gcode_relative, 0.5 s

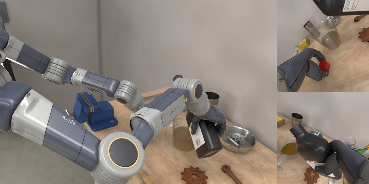R 696 -241 1067, 6 14 -99, 98 -17 4, 49, tips 18 8 125, 19 73 126, 3 72 126, -13 71 121, -27 69 109. L 611 -40 950, 0 1 -100, -100 -7 0, 31, tips 16 -23 124, 24 -69 125, 7 -69 125, -10 -43 56, -22 -42 51. Camera 139 -725 1599, 44 75 -49, 87 -49 4

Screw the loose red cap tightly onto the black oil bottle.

T1 G91 G1 X-61.6 Y56.1 Z6.2 A15.6 B-7.6 C-9.7 S34.2
T2 G91 G1 X-22.0 Y54.0 Z36.5 A-0.2 B0.1 C6.8 S15.4
